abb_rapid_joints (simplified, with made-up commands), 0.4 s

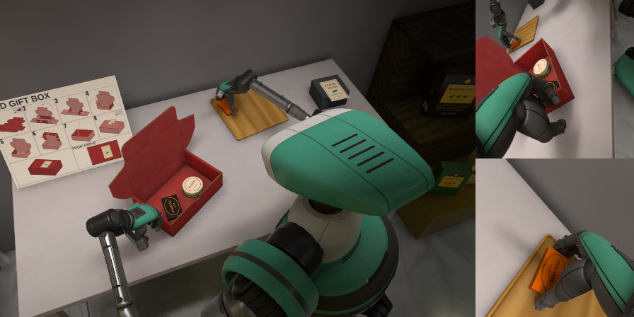R joints 52 34 -25 54 32 -57 15, 673 -426 27, 0 -1 -100, 97 -26 0, 92, tips 15 -6 125, 21 100 126, 4 100 125, -13 100 122, -28 100 104. L joints 37 50 -26 106 89 -86 -52, 445 192 123, 1 0 -100, -6 100 0, 28, tips 15 -25 124, 21 -68 125, 4 -69 126, -13 -69 122, -27 -70 109. Torso joints 247. Base. Camera -86 480 1174, 38 -49 -78, -78 -62 1
T_ROB_R: MoveAbsJ [52.2,34.2,-24.6,54.0,31.8,-56.5,14.7], v10, fine, tool0;
T_ROB_R: g_MoveTo 91.7;
T_ROB_R: Set_thumb [14.8,-6.4,124.7];
T_ROB_R: Set_index [21.2,100.2,125.6];
T_ROB_R: Set_middle [3.8,100.4,125.2];
T_ROB_R: Set_ring [-12.5,100.5,121.7];
T_ROB_R: Set_little [-28.2,100.5,104.5];
T_ROB_L: MoveAbsJ [37.3,50.0,-25.8,106.4,89.1,-85.8,-52.1], v10, fine, tool0;
T_ROB_L: g_MoveTo 27.7;
T_ROB_L: Set_thumb [14.5,-25.4,123.8];
T_ROB_L: Set_index [20.9,-67.6,124.8];
T_ROB_L: Set_middle [3.6,-68.5,125.6];
T_ROB_L: Set_ring [-12.6,-68.6,121.6];
T_ROB_L: Set_little [-27.0,-70.3,108.9];
Set_torso [247.1];
Set_base [0.0,0.0,0.0];

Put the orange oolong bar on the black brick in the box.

T_ROB_R: MoveAbsJ [50.4,34.7,-24.4,55.6,31.7,-56.1,15.4], v30, fine, tool0;
T_ROB_R: Set_thumb [14.9,-6.5,124.9];
T_ROB_R: Set_index [21.1,100.7,125.6];
T_ROB_R: Set_middle [3.8,100.6,125.2];
T_ROB_R: Set_ring [-12.5,100.6,121.6];
T_ROB_R: Set_little [-28.2,100.6,104.6];
T_ROB_L: g_MoveTo 27.8;
T_ROB_L: Set_thumb [14.6,-25.3,123.8];
T_ROB_L: Set_index [20.9,-67.7,124.8];
T_ROB_L: Set_middle [3.6,-68.5,125.7];
T_ROB_L: Set_little [-27.2,-70.2,108.9];
